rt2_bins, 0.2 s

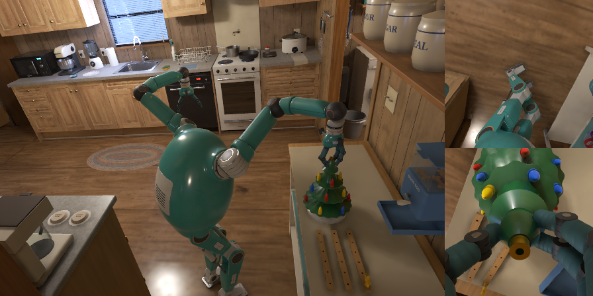R 381 -476 280, 1 0 -100, 99 -15 1, 26, tips 0 -23 145, 12 21 146, -12 20 146. L 237 525 269, 0 0 -100, 89 -46 0, 126, tips 0 75 145, 12 -74 147, -12 -74 147. Base. Camera -457 -1080 1000, 41 74 -53, 83 -55 -12

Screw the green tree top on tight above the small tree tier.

0 128 128 128 128 129 48 233 128 128 128 128 128 128 128 128 128 128 128 128 128 128 128 0 128 128 128 128 128 128 128 128 128 128 128 128
